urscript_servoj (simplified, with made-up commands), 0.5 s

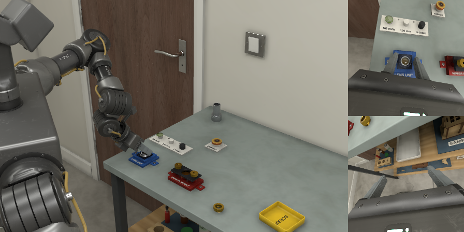R joints 11 28 -24 115 -57 -39 -107, 468 -124 767, 47 57 -68, 54 -79 -29, 110. L joints 95 49 -129 137 -76 -64 19, 455 383 863, 64 21 -74, 31 -95 0, 42. Torso joints 711. Base. Camera 74 -933 1699, 31 83 -46, 93 -36 -2
right: servoj([0.1852, 0.4954, -0.4103, 2.0108, -0.9954, -0.6801, -1.8607])
right: rq_move(0)
left: servoj([1.6545, 0.8587, -2.2510, 2.3958, -1.3251, -1.1134, 0.3345])
left: rq_move(157)
set_torso([0.711])
set_base([0.000, 0.000, 0.0000])

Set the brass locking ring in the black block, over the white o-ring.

right: servoj([0.1857, 0.4955, -0.4100, 2.0094, -0.9955, -0.6790, -1.8610])
left: servoj([1.7081, 0.8607, -2.1117, 2.3819, -1.2536, -0.9788, 0.0819])
set_base([0.000, 0.000, -0.0001])
